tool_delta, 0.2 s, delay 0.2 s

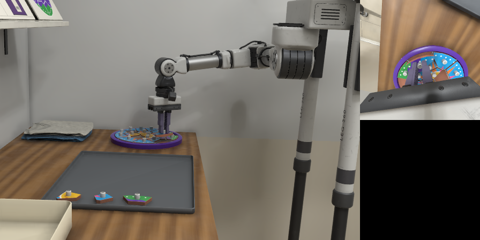R -43 379 1666, 0 100 -1, -85 0 -53, 12. Base. Camera 1184, 1 20 98, 100 -4 0

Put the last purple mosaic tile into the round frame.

R500499514500500500488
